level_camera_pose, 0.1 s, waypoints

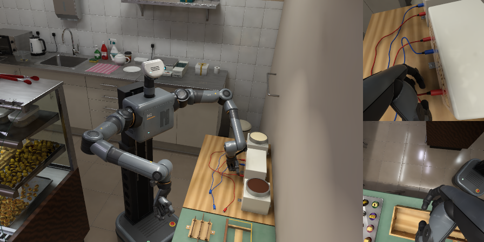R -28 1003 890, 49 58 -65, -55 78 28, 13, tips 17 26 108, 26 67 109, 6 44 75, -13 40 67. L 398 1199 1440, 31 83 -46, 7 -50 -86, 13, tips 17 -26 108, 26 -67 109, 6 -43 74, -13 -40 67. Base. Camera 1254, 2 49 87, 100 -3 0
R493751472549558435445578528013t500500500i500500500m500500500r500500500 L599800610531583454507450414013t500500500i500500500m500500500r500500500 B500500500

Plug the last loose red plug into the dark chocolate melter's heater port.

R493751472549559435444578528013i500499500 L594795605525584452484455412014i500499500
